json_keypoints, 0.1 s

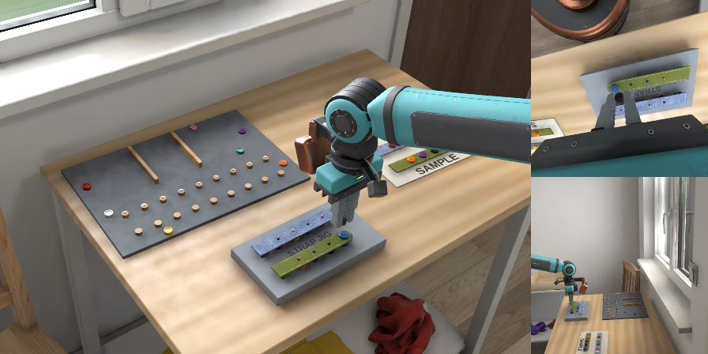R 479 -17 91, 0 -1 -100, 30 95 -1, 16. Base. Camera 91 809 923, 43 -64 -64, -81 -59 4
{"arm": {"points": [479.2, -15.7, 211.3, 473.9, -33.7, 91.4, 484.6, 0.3, 91.1]}, "base": [0.0, 0.0, 0.000]}

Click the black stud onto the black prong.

{"arm": {"points": [485.0, 5.4, 197.3, 482.1, -4.2, 77.3, 488.1, 14.9, 77.3]}, "base": [-0.2, -0.1, 0.000]}
